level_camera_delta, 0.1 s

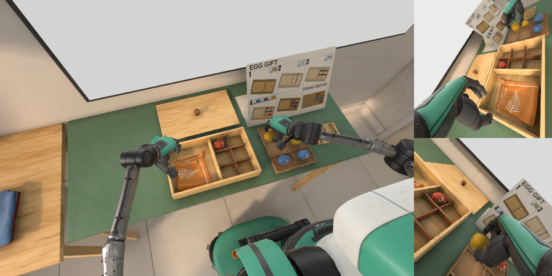R 273 793 425, -2 100 6, -49 -6 87, 21, tips 15 21 124, 15 70 125, 6 44 65, -10 41 58, -21 40 52. L -125 737 301, 0 100 0, -46 -1 -89, 42, tips 15 -18 124, 24 -75 125, 7 -75 125, -10 -40 66, -21 -39 60. Base. Camera 909, 1 89 46, 100 -1 0

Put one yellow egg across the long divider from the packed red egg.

R461499503501480500485t501515497i502486496m500501497r500501498l500501499 L500500500500500500501t500500500r500500500l500500500 B500500500
